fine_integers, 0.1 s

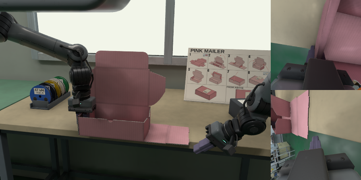R 339 -311 841, 23 71 -67, 26 -71 -66, 0. L 370 125 865, 0 0 -100, 2 -100 0, 13. Base. Camera -471 -266 1285, 94 21 -28, 21 -98 0
33920,-31131,84137,-23305,-1950,-4028,0,37039,12459,86490,31373,274,62,1320,0,0,0

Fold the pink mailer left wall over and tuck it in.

33812,-29035,83748,-23264,-1948,-4029,38,37033,12500,86320,31421,279,40,411,0,-7,-1
